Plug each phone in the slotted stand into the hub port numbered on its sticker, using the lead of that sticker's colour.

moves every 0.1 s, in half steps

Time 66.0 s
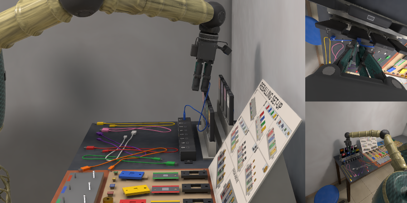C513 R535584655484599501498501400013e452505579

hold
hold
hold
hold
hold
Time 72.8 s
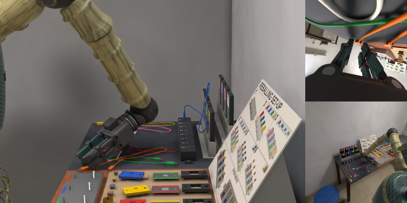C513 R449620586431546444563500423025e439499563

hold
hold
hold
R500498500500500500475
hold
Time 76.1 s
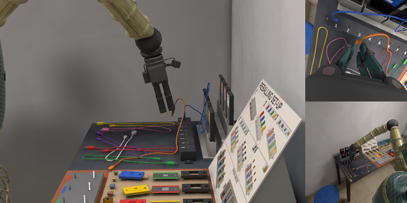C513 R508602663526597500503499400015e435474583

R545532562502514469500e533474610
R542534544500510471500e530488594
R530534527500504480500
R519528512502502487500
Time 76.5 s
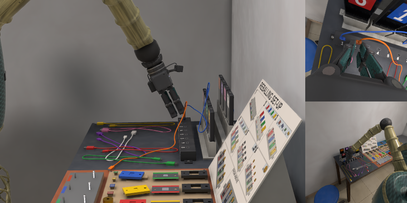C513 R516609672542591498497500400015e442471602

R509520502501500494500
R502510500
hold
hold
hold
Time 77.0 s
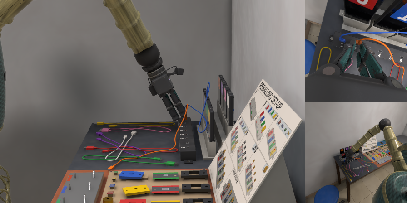C513 R517611672544590499497500400015e443472604

hold
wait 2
R496500501
hold
R498504500
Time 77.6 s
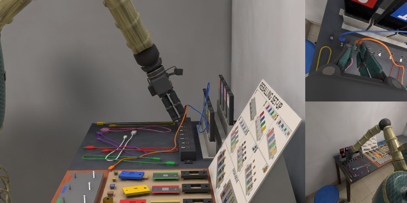C513 R516611672544590499497500400015e443472604

R498508500
R498510500
R500512500
R500516500
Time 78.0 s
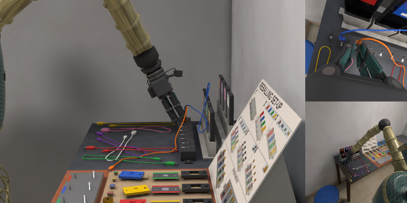C513 R516612672544590499497500400015e444472604

R500520500
R500526500
R500532500
R502538500
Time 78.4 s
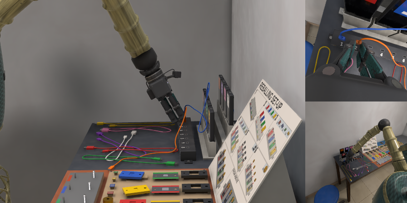C513 R516613672547588499497500400015e445473605

R502542500499500506500
R502540500
R502532500
R502518498
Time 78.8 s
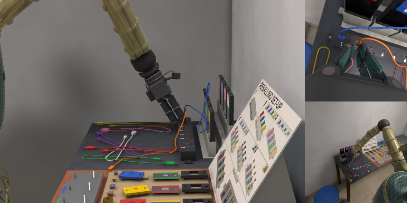C513 R516615672548588498497500400015e445474606

R502504498
R502502500
hold
hold
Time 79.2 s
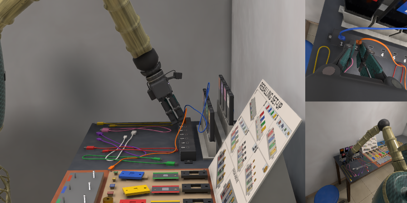C513 R516614672545589498497500400015e445473606

R500500500500500500500
hold
hold
hold
R500500500500500500511
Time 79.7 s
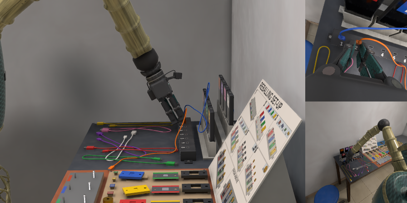C513 R516614672545589498497500400015e445473606

hold
hold
hold
hold
hold
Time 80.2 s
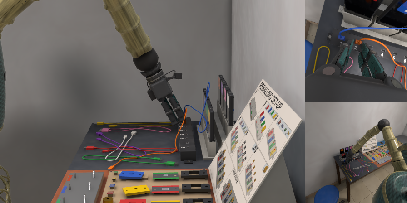C513 R516614672545589498497500400026e445473606

R492488502501502504500
R482476500500504508500
R469462500501508516500
R462458502501516524500e480486473
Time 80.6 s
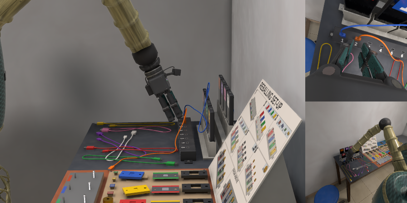C513 R512610672539592498494500400026e442469604

R460464502504524528500
R464476501504528528500
R470484502505530525500
R472488502504532522500
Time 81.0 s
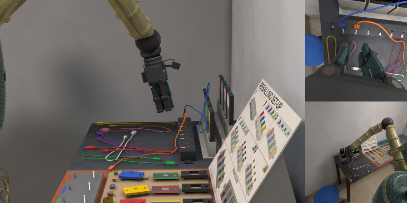C513 R504603672520598495474500403026e440469599

R473492499506532521500e502514481
R476494501508532519500e503518475
R477496499508534519500e503516475
R479496498508534519500e501512477
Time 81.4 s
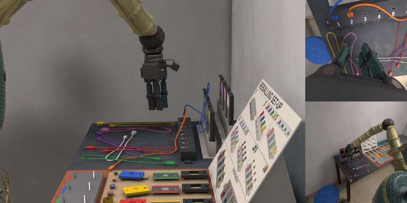C513 R499602672505600497451500413026e440472595

R479496498510534516500e498514472
R481498496511534516500
R481498496513532514500
R481500496513532514500
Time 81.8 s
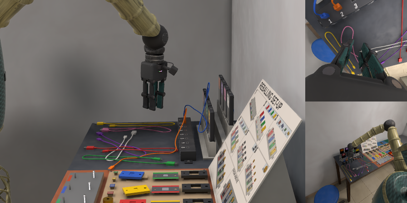C513 R495601671494600506431500428026e439475588

R479500496513534514500
R480498494515534511500e489516455
R482498493514534509500e486516450
R482498491516534509500
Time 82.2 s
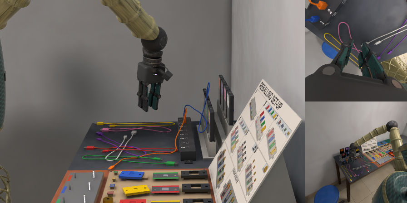C513 R491601670488598519414500448026e436478579

R480500492516534509500
R480500492516534509540
R480500492518532507540
R480498492517534505540
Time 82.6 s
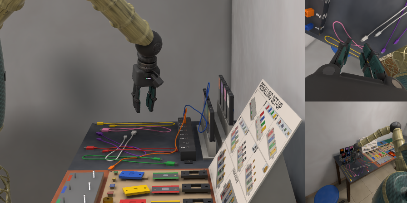C513 R487601668490594534404500472044e431480569

R478500490517534505540e466514446
R480500490519532502517
R477502488519534502500
R477500488516534501500
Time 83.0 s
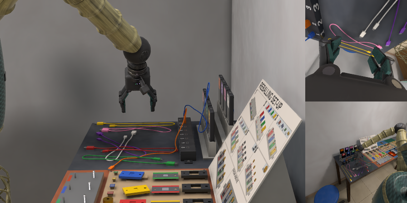C513 R482602665499588548400500498085e423482558

R478500490516530499500
R480500492514526499500
R486500493510520500500
R491500496506514499500
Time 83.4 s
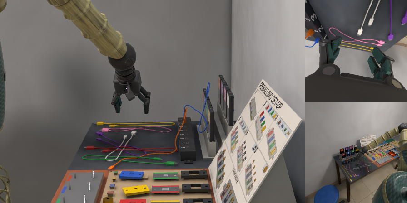C513 R478602663510582556402500518085e417481553

R494500499504506499500
R498500500502502500500
hold
hold
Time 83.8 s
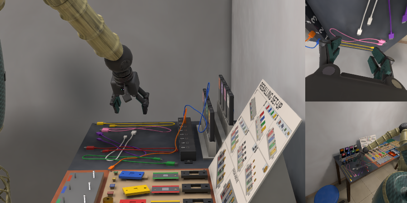C513 R477602663512581558402500521085e415481552

hold
hold
R499502504504500499460e501520485
R500508508510498498460
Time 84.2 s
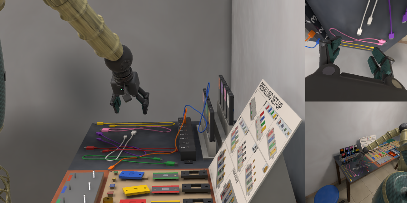C513 R477602663512580558402500521085e416482551

R500518512518496496460
R503528516524496495472
R504532518525496495500
R503532516524496495500
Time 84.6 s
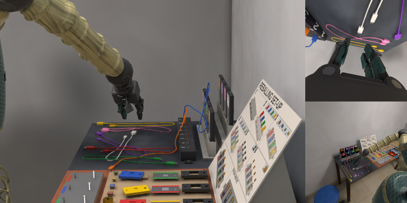C513 R478607667512570570402500518042e417502540

R502526510518498496500
R501520506512498498500
R499512504
R498506502
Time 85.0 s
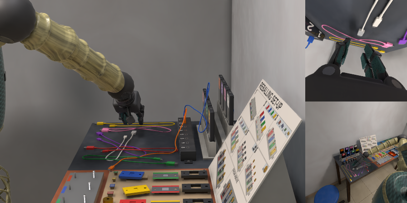C513 R478612668512563576401500516042e417516534

hold
R500500500
hold
hold
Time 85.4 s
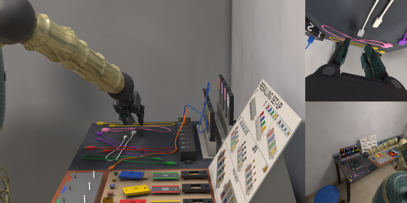C513 R478612668512563576401500516042e417516534

R498502500504500499483
R498504500508500498500
R497510496516500499500
R499516494522498498500
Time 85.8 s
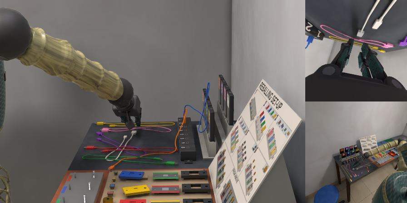C513 R478614668513557582401499516025e415525530

R498522490522498496500e470590463
R498526492518500496500e481562479
R500522498
R500518500504500499500
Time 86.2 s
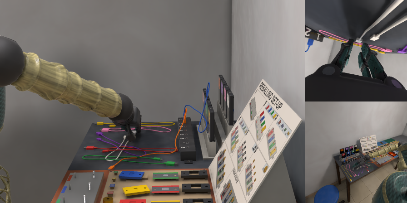C513 R478619666513548587401500515025e411539525

R498510500502500500500
R498506500
hold
hold
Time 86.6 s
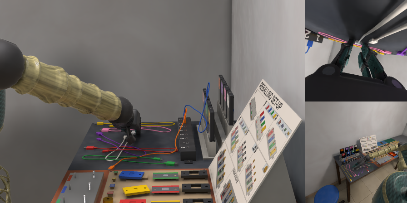C513 R478621666513547587401500515025e411540525

hold
hold
R500500500
R500502500
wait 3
R500500502500500500490
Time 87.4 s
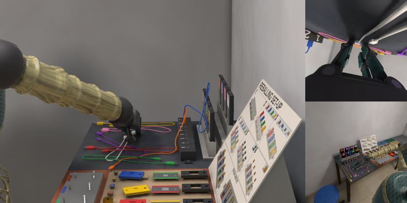C513 R478621666513547587401500515025e411541525

R500500502500500500490
R500500502500500500477
hold
hold
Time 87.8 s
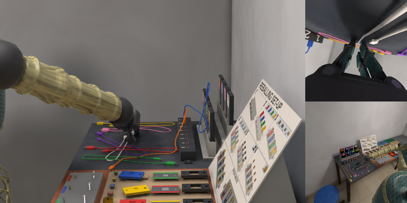C513 R478621666513547587401500515015e411541525

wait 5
R500502502
hold
hold
R502488502496498501500
R504474499490496502500
R513462491482488502500
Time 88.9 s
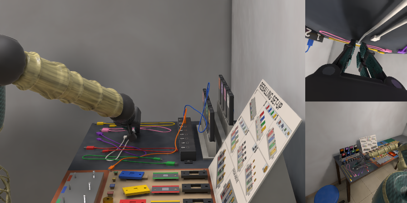C513 R478618666512550586401499514015e412537526

R521454485478480501500e519428525
R529456480474476501500e522428528
R532462475474472501500
R532466475473470499500
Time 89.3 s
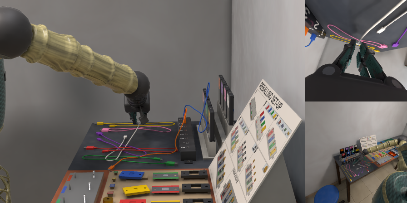C513 R484609661497564577400500497015e416522531

R530470476473470497500
R528474476474472495500
R528478476476470495500
R528480476476470495500e531458543
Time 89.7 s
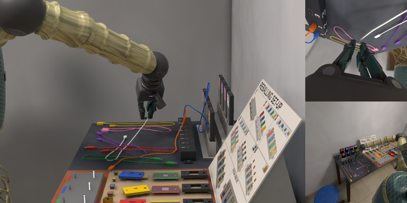C513 R490603656484577562403500475015e423511540

R528482476476470493500e529460543
R524484479476470491500e525460542
R524484477475470489500
R524486477477472488500
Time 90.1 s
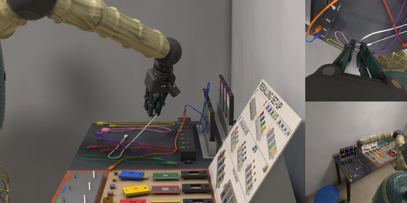C513 R496600650478587543411500455015e428503548

R522488477477472486500
R520490478479470486500
R520492478478470484500
R518496476480472484500e504476522
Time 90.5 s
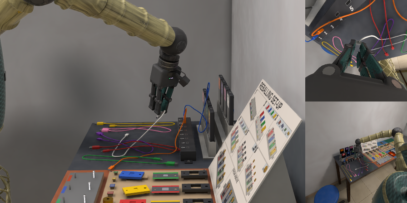C513 R501598645480595524423500437015e430495556

R515494474480472484500e501480516
R515496474482472481500
R515498474484472481500
R513500473484470481500
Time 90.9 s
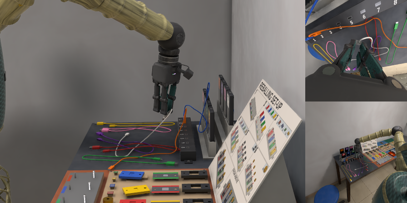C513 R504597639489599508438500422015e430491558

R512502471485470479500
R510504471487472478500
R508506470487472478500e482496483
R508508470489472478500
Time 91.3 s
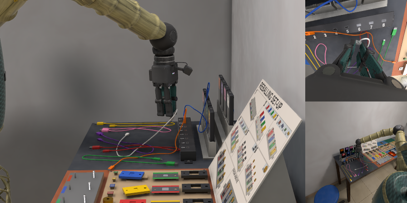C513 R507598632505600497457500410015e427488556

R508512468491472477500
R509512465493470477500
R509514465493470477500
R511518465495472476500e471524457
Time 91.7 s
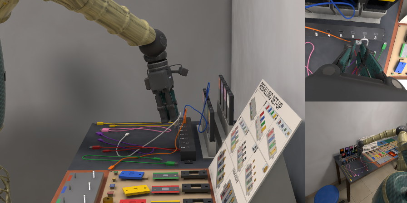C513 R509601624523597495478500402015e421490550

R513522465495474476500e472532455
R518526470497478476500
R522528477497484476500
R520526488498490482500
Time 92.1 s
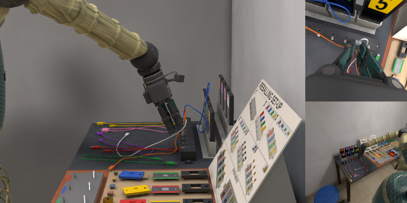C513 R513607618540592498495500400015e417497542

R511522496500494490500
R506514499
R502508500500500498500
hold
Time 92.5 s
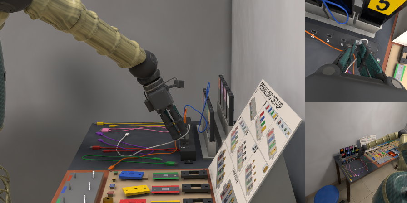C513 R515610617544590499497500400015e417499541

hold
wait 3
R500498502
R502498502
R502502502
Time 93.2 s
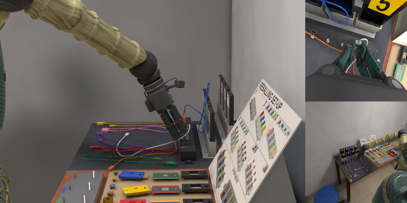C513 R515610617544590498497500400015e417499541

R500506502
R500508500
R498510500
R498512500
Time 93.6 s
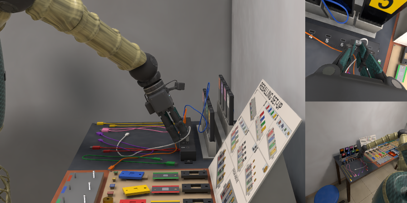C513 R515612617545589498497500400015e418499542

R498516500
R500522500
R500528500e510516500
R500532500
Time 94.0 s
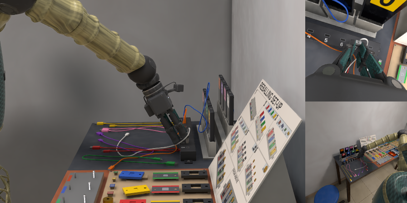C513 R515614617546589498497499400015e419500541

R500536500
hold
R500530500
R500516502
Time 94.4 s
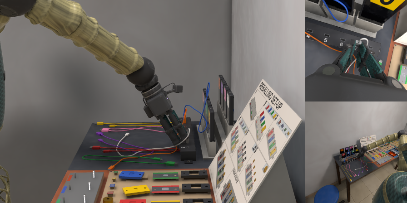C513 R515614617548588498497500400015e419502541

R500504502
R500500502
hold
hold
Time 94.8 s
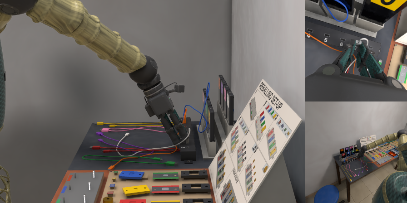C513 R515614617545589498497500400015e419500542

R498498502500500500500
hold
hold
hold
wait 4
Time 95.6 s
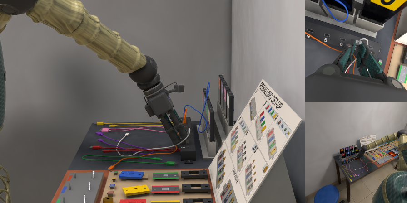C513 R515614617545589498497500400015e419500542

R498498500500500500511
hold
hold
hold
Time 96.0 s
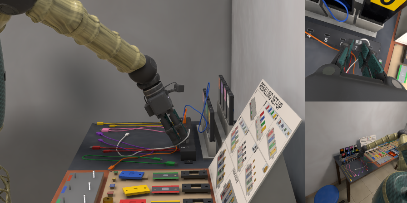C513 R515614617545589498497500400026e418500541

hold
hold
R492488502501500504500
R486476501500496508500
R479466496499488515500
